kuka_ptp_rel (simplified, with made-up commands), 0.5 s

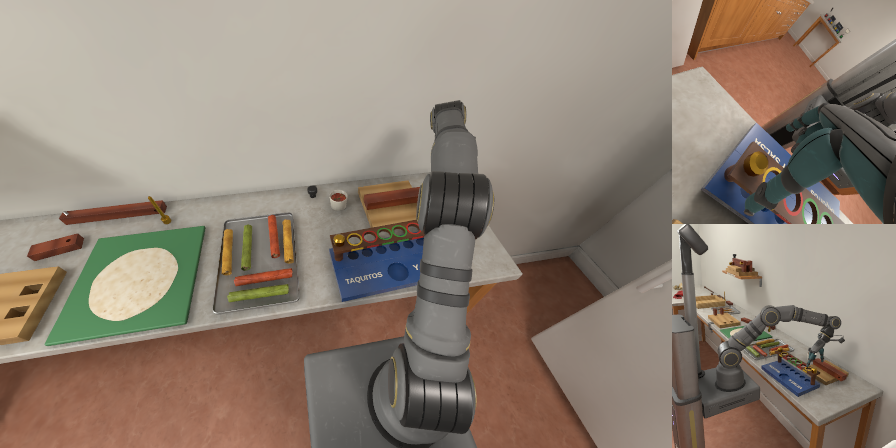R joints 16 39 -12 64 -10 110 150, 414 -209 146, 0 0 -100, -100 -3 0, 61, tips 13 -11 103, 13 89 104, 5 36 66. Torso joints 522. Base. Head -10 50. Camera 16 145 630, 63 -11 -77, -17 -99 0

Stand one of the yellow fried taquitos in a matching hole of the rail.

PTP_REL {A1 -4.09, A2 -4.03, A3 0.59, A4 5.91, A5 -2.53, A6 -2.82, A7 1.01}
GRIP(48.8)
SET_thumb({thumb_x -0.5, thumb_y 8.5, thumb_z 1.5})
SET_index({index_x -0.1, index_y -13.2, index_z 1.2})
SET_middle({middle_x -0.1, middle_y 1.3, middle_z -2.7})
